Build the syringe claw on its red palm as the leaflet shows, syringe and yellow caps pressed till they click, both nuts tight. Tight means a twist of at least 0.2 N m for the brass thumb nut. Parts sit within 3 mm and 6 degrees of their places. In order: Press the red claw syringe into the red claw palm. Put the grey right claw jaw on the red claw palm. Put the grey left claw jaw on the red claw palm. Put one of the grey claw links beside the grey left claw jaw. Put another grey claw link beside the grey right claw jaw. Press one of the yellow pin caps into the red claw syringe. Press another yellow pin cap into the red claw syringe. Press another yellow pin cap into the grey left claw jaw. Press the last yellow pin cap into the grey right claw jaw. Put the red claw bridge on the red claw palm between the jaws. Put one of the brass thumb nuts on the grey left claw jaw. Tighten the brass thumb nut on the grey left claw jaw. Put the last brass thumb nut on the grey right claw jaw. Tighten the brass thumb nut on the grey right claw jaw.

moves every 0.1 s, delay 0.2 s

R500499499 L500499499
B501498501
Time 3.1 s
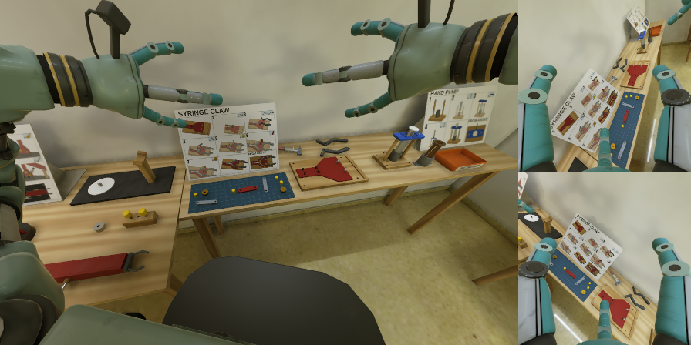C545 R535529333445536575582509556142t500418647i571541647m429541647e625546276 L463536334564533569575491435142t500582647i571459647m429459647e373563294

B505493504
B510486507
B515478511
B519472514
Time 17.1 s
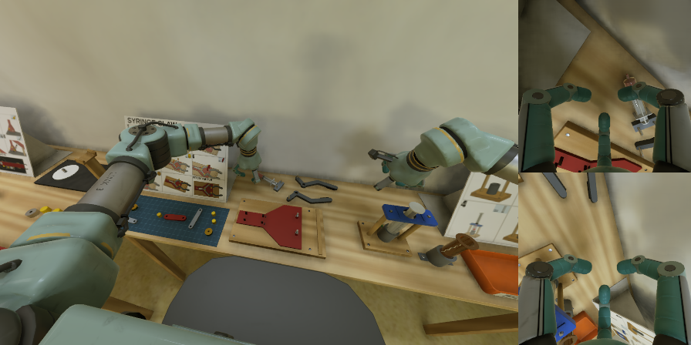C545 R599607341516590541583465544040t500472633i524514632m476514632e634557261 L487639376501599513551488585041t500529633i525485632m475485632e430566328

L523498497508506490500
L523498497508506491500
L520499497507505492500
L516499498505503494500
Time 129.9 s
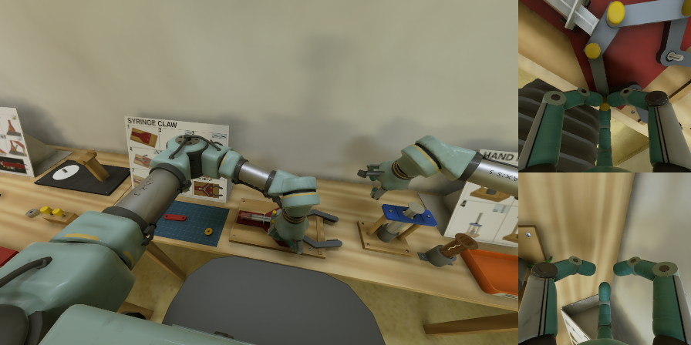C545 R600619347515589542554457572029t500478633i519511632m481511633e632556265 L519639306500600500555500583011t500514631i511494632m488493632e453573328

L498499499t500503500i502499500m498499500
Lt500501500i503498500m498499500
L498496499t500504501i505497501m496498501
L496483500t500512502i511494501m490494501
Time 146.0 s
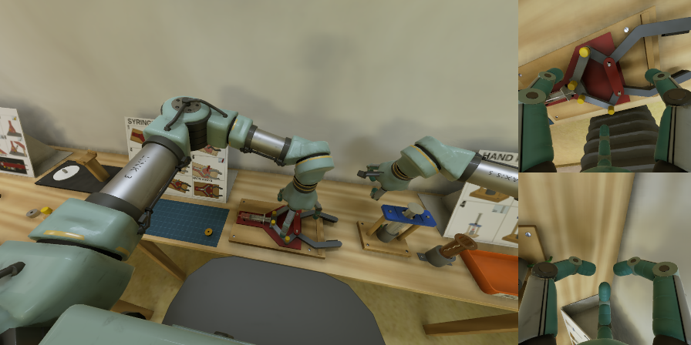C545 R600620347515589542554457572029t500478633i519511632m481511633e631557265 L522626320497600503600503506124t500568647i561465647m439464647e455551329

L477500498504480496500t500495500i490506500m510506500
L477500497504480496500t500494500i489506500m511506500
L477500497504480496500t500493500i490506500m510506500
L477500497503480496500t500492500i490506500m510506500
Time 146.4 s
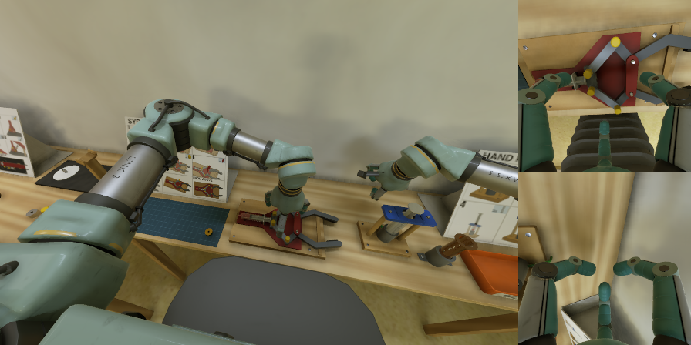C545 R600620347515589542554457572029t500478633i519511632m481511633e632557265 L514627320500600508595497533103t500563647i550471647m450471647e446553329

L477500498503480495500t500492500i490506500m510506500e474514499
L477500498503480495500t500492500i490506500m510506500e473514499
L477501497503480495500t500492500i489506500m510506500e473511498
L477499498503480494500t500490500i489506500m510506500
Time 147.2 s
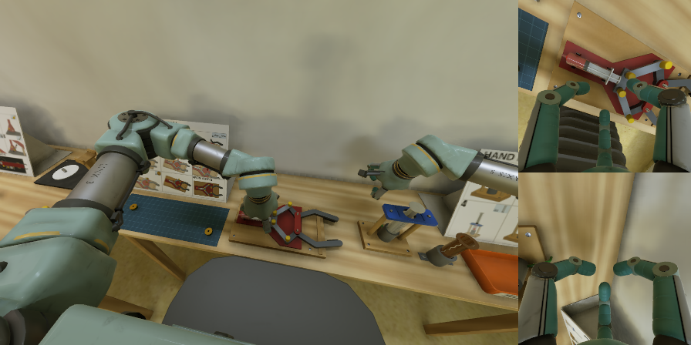C545 R600619347515589542554457572029t500478633i519511632m481511633e632556265 L498626319507598518563482575051t500541647i526485647m473485647e426559327

L478500498502480493500t500496499i493504498m507504498
L478501497501480493500t500487495i482511491m519511491
L477500497500480494500t500496499i496502499m504502499
L477500498499480495500t500488496i489506495m511506495
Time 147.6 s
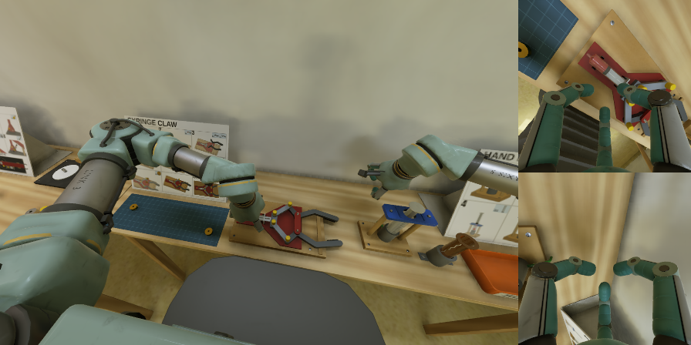C545 R600619347515589542554457572029t500478633i519511632m481511633e632556265 L490627318510597522539475589036t500529646i521488646m479488646e416563324

L477500498497480495500t500503503i510494505m490494505
L477501498496480496500
L477500498494480497500t500506503m490494504
L478500499494480498500i505497501
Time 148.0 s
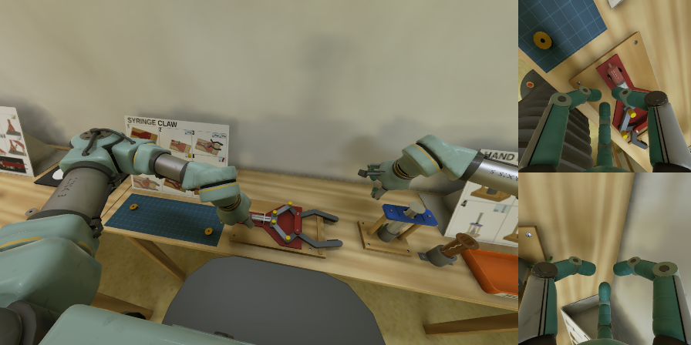C545 R600619347515589542554457572029t500478633i519511632m481511633e632556265 L481627317511597523512476596022t500522645i515491644m485491644e406567320

L478500499493480499500
L479500498493480499500
L479500498493480500500
L479500498493480500500
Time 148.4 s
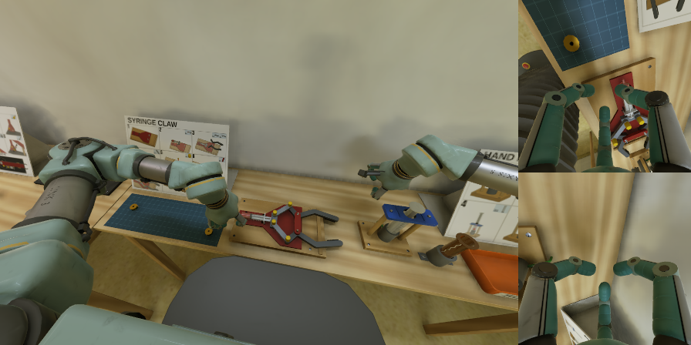C545 R600619347515589542554457572029t500478633i519511632m481511633e632556265 L473628317508598517486484598036t500526647i522487646m478487647e398569315

L478500498493480500500
L479500498494481500500
L480499499494481501500
L481500499494482502500
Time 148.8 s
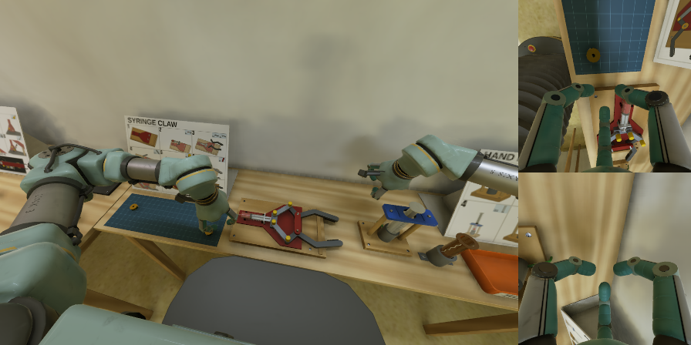C545 R600619347515589542554457572029t500478633i519511632m481511633e632556265 L465628316505599510460493592036t500526647i523487646m477487647e391570310

L482500499495483502500
L484500498496486502500
L486503498497488501500
L489506499497490501500
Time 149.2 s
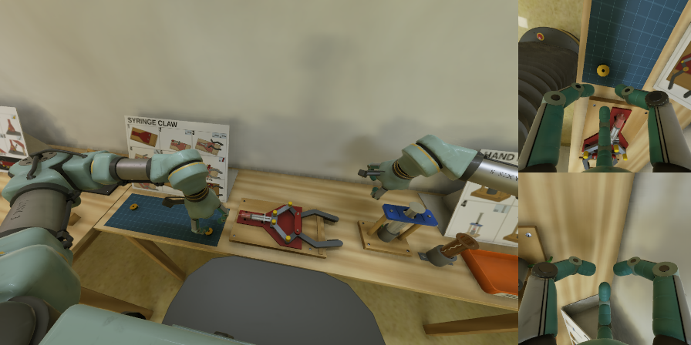C545 R600619347515589542554457572029t500478633i519511632m481511633e632556265 L458629316501600503440498580036t500526647i523487646m477487647e387571307

L492511499498493501500
L496513499499496501500
L498512499
L500508499500499500500
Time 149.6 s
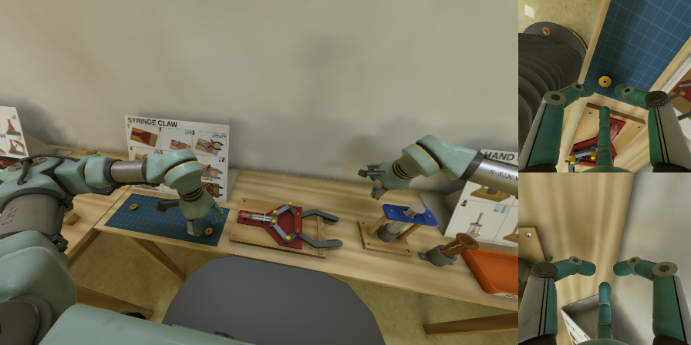C545 R600619347515589542554457572029t500478633i519511632m481511633e632556265 L454632316500600500431500573036t500526647i523487646m477487647e385573305

L500504499
hold
hold
hold
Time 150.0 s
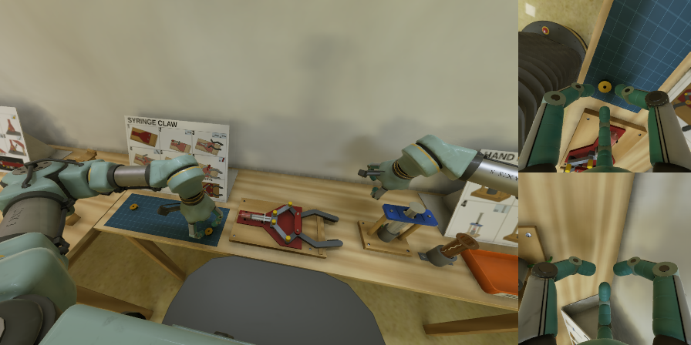C545 R600619347515589542554457572029t500478633i519511632m481511633e632556265 L454635316500600499430500572036t500526647i523487646m477487647e385574304

hold
hold
hold
L501499499
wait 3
L500509499
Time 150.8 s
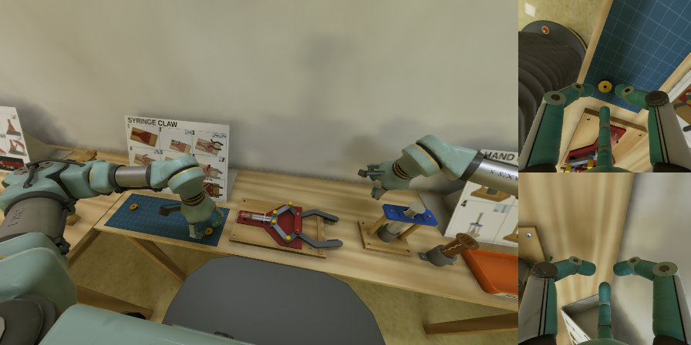C545 R600619347515589542554457572029t500478633i519511632m481511633e632556265 L454635316500600500430500572036t500526647i523487646m477487647e385574304

L501519500
L501523500
L501519500501500500500
L500513499
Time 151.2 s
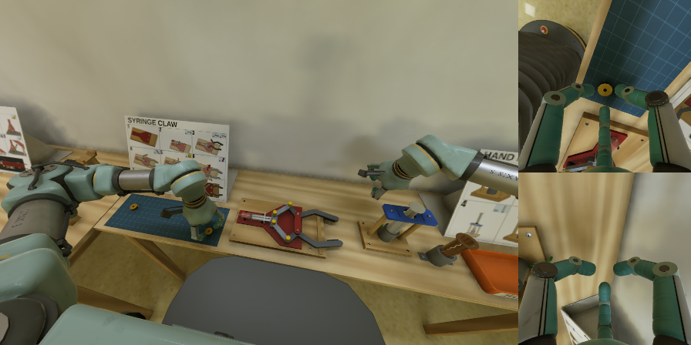C545 R600619347515589542554457572029t500478633i519511632m481511633e632556265 L454641316500600499430500572036t500526647i523487646m477487647e385578304

L500508499
hold
hold
hold
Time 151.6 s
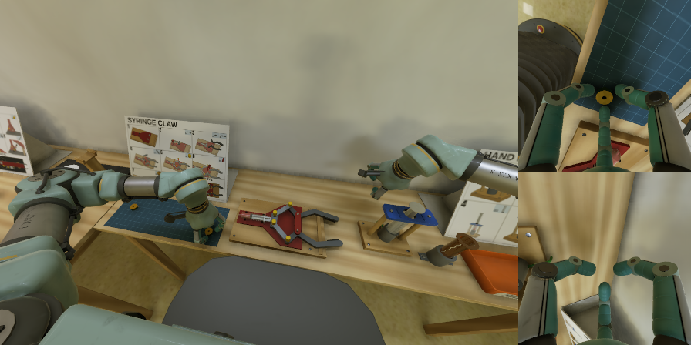C545 R600619347515589542554457572029t500478633i519511632m481511633e632556265 L454645316500600500430500572036t500526647i523487646m477487647e386580304

Lt500495500i496502500m504502500
hold
Lt500495500i496502500m504502500
Lt500495500i496503500m504503500
Lt500498499i498501499m502501499
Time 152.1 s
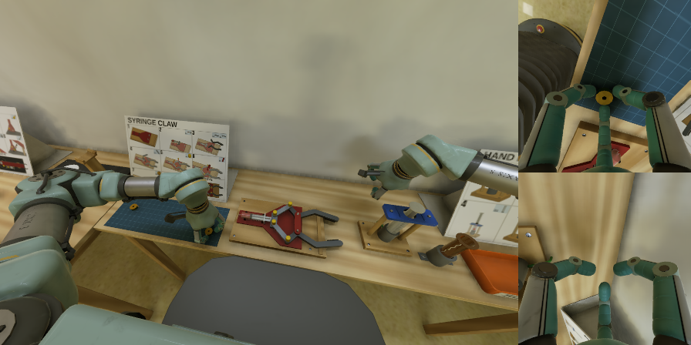C545 R600619347515589542554457572029t500478633i519511632m481511633e632556265 L454645316500600500430500572028t500521647i519489646m481489647e386580304

Lt500493497i492505496m508505496
Lt500492496i490506495m510506495
Lt500494497i492505496m508504496
L500492499t500493497i491506496m508505496e500494502
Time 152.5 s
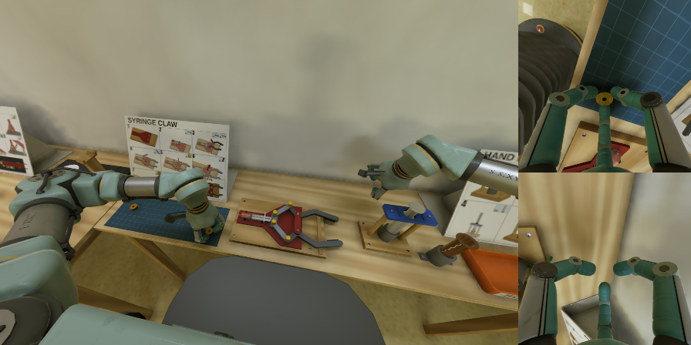C545 R600619347515589542554457572029t500478633i519511632m481511633e632556265 L454645316500600500430500572021t500518646i516490645m485491645e386580304

L501479499501500499500t500491496i489507495m510506495e500488503
L512468500504498498500e507485510
L530465502509494495500
L546466504513491493500
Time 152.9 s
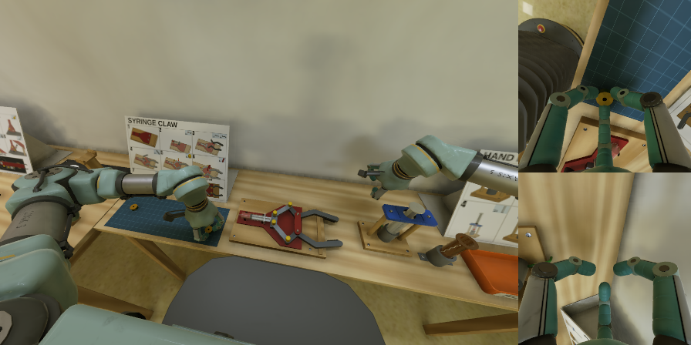C545 R600619347515589542554457572029t500478633i519511632m481511633e632556265 L456639316501600502430499571020t500518646i516491646m485491645e386577305

L553469506515490491500
L557473507515489490500
L558479507512489489500
L560485507508489489500e553501525
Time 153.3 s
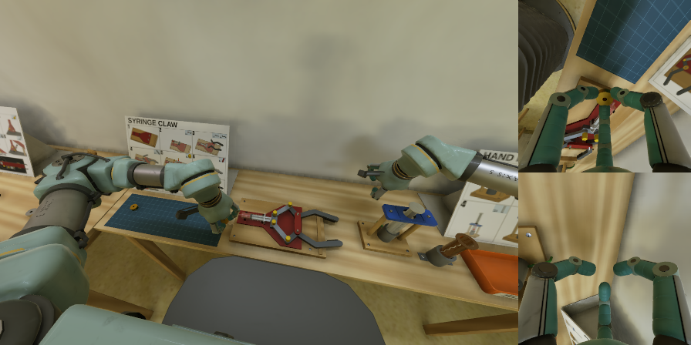C545 R600619347515589542554457572029t500478633i519511632m481511633e632556265 L475628319510597521421495561020t500518646i516491646m485491645e400576315

L561492507505489489500e554501521
L561496508500489492500e556496519
L562498509495489495500i489507494m510507495e559495516
L558498509490490500500t500489495i487509492m512508493
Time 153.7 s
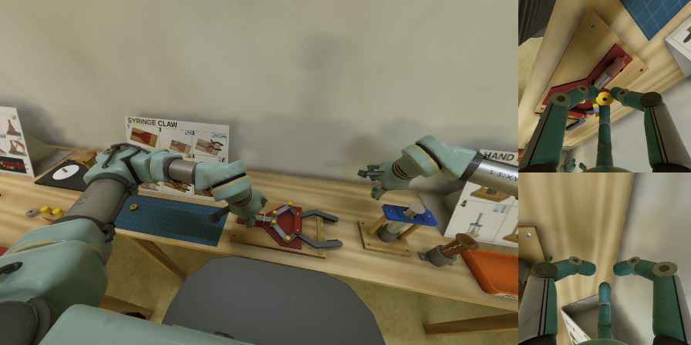C545 R600619347515589542554457572029t500478633i519511632m481511633e632556265 L498624323518594530412501548020t500518646i516491646m485491645e421576324

L552498508486491504500t500488494i485510491m513509492
L544497507485492507500t500487494m514509492
L537497506486493507500t500491496i491507495m508506495
L530499504489494507500m508506496
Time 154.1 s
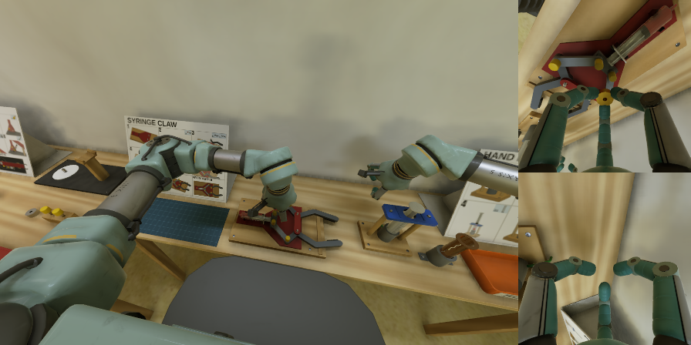C545 R600619347515589542554457572029t500478633i519511632m481511633e632556265 L519624326511598516407505536019t500518646i516491645m485492645e443574328

L525501503490495506500
L519505502493496505500
L513510502495497503500
L506512501
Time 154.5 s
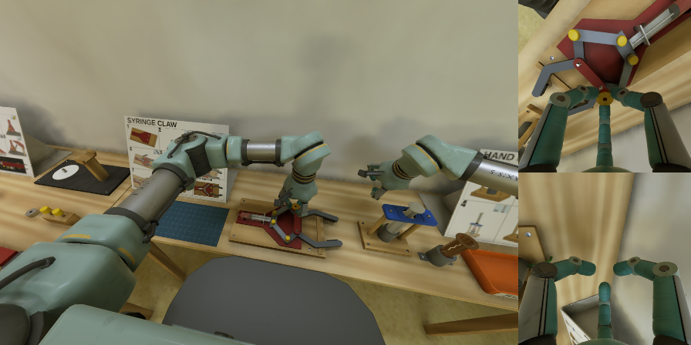C545 R600619347515589542554457572029t500478633i519511632m481511633e632556265 L529625328502600502404501529020t500518646i516491645m485492645e458572327

L502510500
L500506499
L499502499
L499499499500500500500
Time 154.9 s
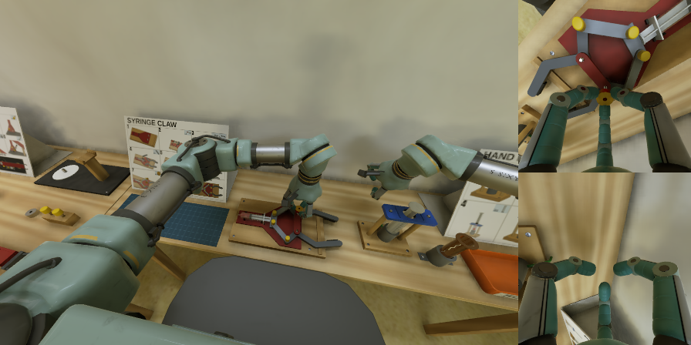C545 R600619347515589542554457572029t500478633i519511632m481511633e632556265 L531629328500600500404500528020t500518646i516491645m485492645e461574326

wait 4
L498498499
hold
L498498500
hold
hold
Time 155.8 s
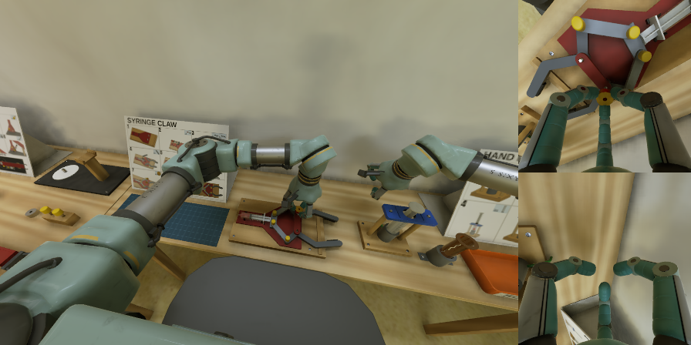C545 R600619347515589542554457572029t500478633i519511632m481511633e632556265 L531629328500600500404500528020t500518646i516491645m485492645e460574326

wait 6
L499503499
L499507499
L499511499i491507495m509507495
L499510500
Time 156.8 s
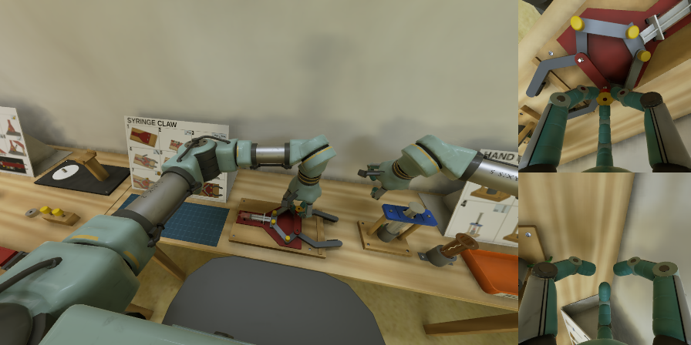C545 R600619347515589542554457572029t500478633i519511632m481511633e632556265 L531630328500600500404500528020t500518646i516491645m485492645e460575326

L499508499
L499505499
hold
hold
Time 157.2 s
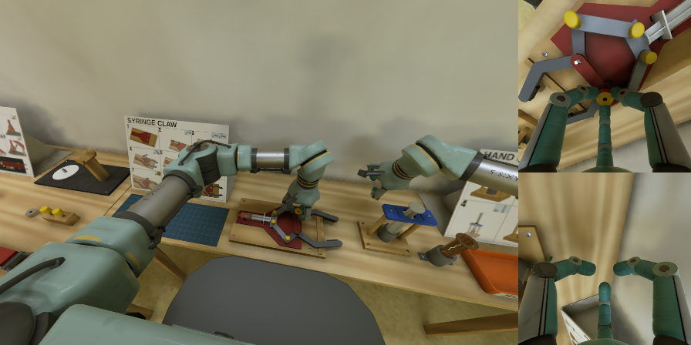C545 R600619347515589542554457572029t500478633i519511632m481511633e632556265 L531634328500600500404500528020t500518646i516491645m485492645e460578326

L498500499500523501500t500489495i489509493m511509493
L499501499500546501500t500488494i487510492m513510492
L499500499500561500500t500487494i486511492m515510491
L498500499500563500500m514509492
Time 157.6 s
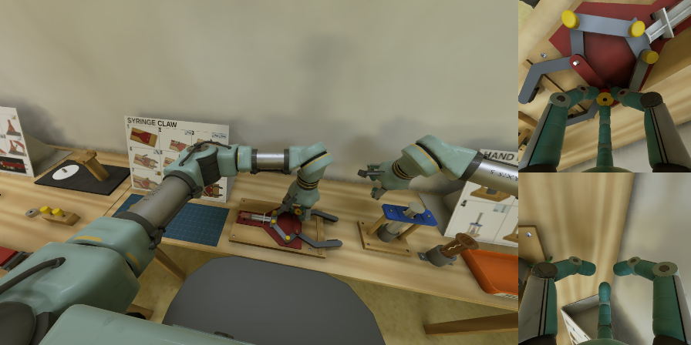C545 R600619347515589542554457572029t500478633i519511632m481511633e632556265 L531634329500600500410500543019t500518646i516491645m485492645e461575326

L498500499500563500500
L498500500500563500500
L499500500499564500500
L499500500499564500500
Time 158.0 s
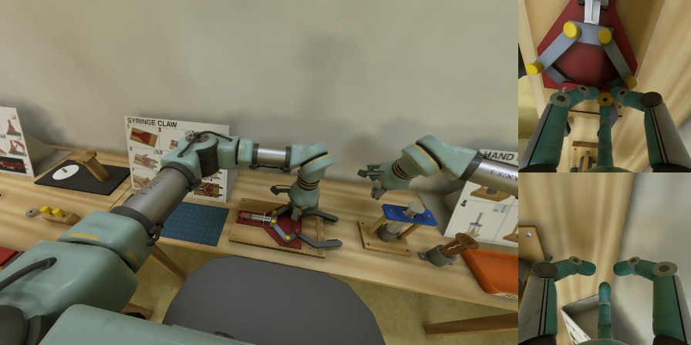C545 R600619347515589542554457572029t500478633i519511632m481511633e632556265 L531634328500600501470499595019t500518646i515491645m485492645e461568328

L499500500500564500500
L499500500500563500500e503489500
L499500500500563500500
L499500500500564500500
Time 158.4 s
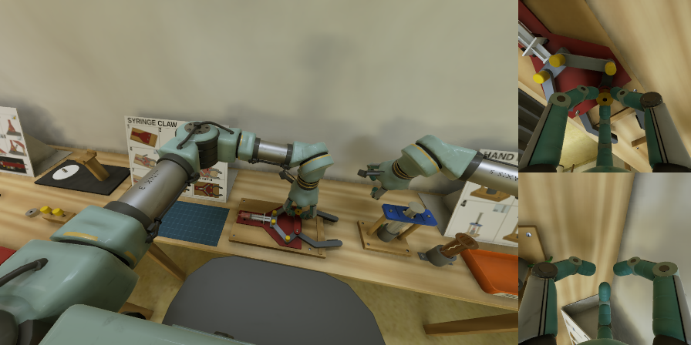C545 R600619347515589542554457572029t500478633i519511632m481511633e632556265 L531634329500600500550500586019t500518645i516491645m485492645e462562328

L499500500500564500500
L499500500500564500500
L500500499500563500500
L500500499500563499500
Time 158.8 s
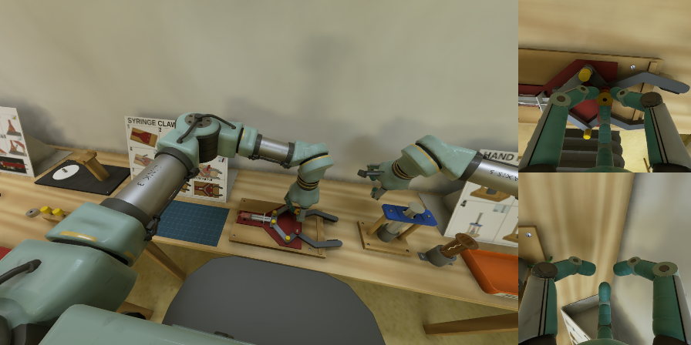C545 R600619347515589542554457572029t500478633i519511632m481511633e632556265 L531634329499600500598501521019t500518645i516491645m485492645e463557328

L500500499500564500500i487512492
L500500499500564500500
L500500499500564500500
L500500499499564500500
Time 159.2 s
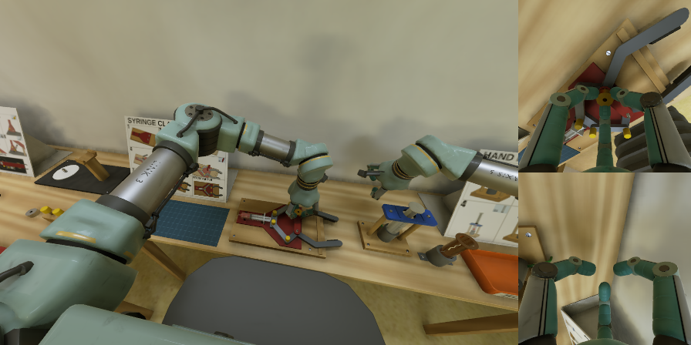C545 R600619347515589542554457572029t500478633i519511632m481511633e632556265 L531634329500600501582501442019t500518645i515491645m485492645e465552327

L500500499500564500500
L499500499500564500500
L499500498500563500500
L499500498500563500500t500490495i490509494m511507494e504498499
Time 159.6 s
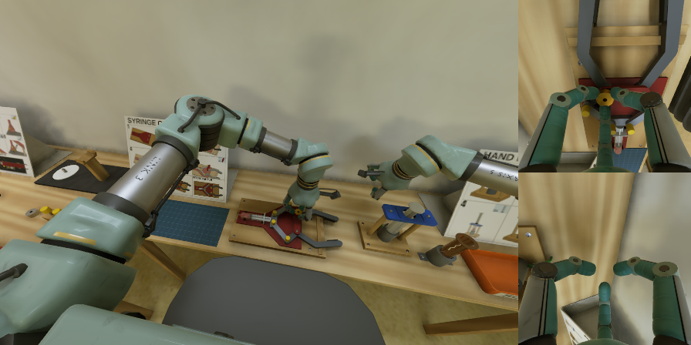C545 R600619347515589542554457572029t500478633i519511632m481511633e632556265 L531634329500600500513500401019t500518645i515491645m485492645e466548327

L499500498500564500500t500497498i497503498m504502498
L499500498500560500500t500501500i501500500m499500500
L499500498500541500500t500502500i502499500m498499500
Lt500503500i502499500m498499500
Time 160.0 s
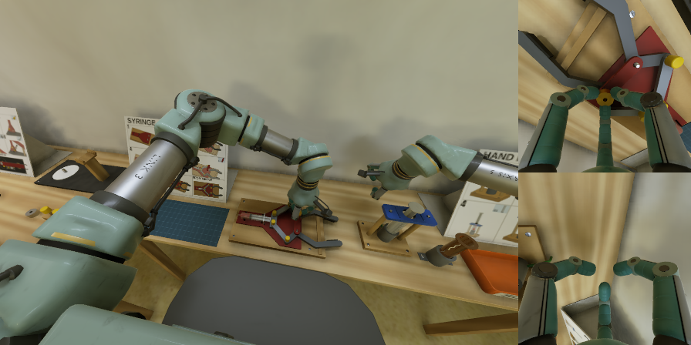C545 R600619347515589542554457572029t500478633i519511632m481511633e632556265 L531634329500600500436500424021t500519645i516491645m484492645e466546326

L499500499500505500500t500502500
Lm499499500
hold
Lt500501501i502499501m498498501
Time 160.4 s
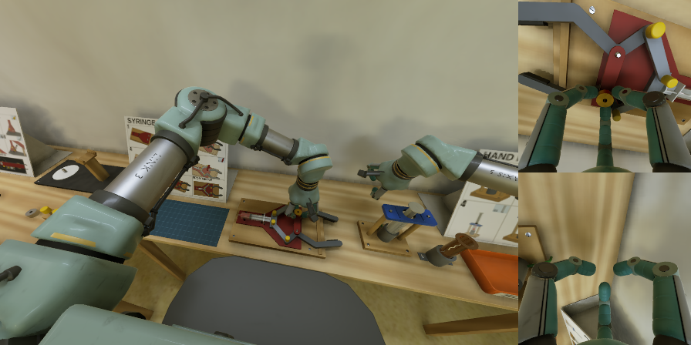C545 R600619347515589542554457572029t500478633i519511632m481511633e631556265 L531635329500600500418500443026t500522646i518490645m482491645e467546326

L499498499500487500500t500502501m498498501
L499498499500465500500i503499501m498498501
L499498499500447500500
L498499499500439500500t500501500i501499500m499499501
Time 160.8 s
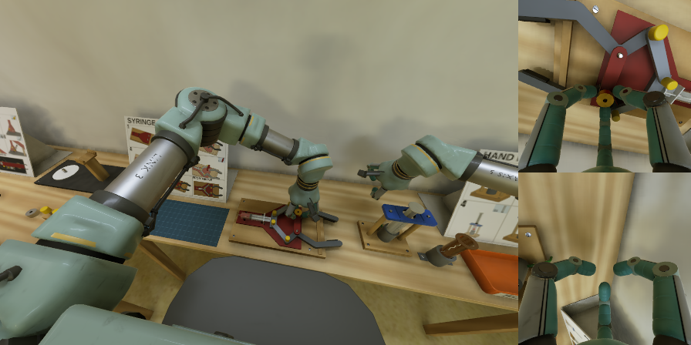C545 R600619347515589542554457572029t500478633i519511632m481511633e631556265 L531635328500600500430500429030t500523646i520489646m480489646e467546326

L498499499500437500500
L499499499500437500500
L499499499500437499500e497513502
L499499499501437500500
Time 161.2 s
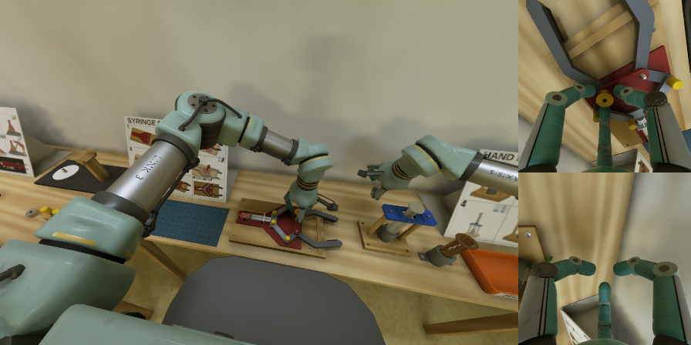C545 R600619347515589542554457572029t500478633i519511632m481511633e632556265 L531635328500600500503500400032t500524646i521488646m479488647e466549327

L499498499501436500500
L499498499500436500500
L498498499500437499500
L498499499500437500500
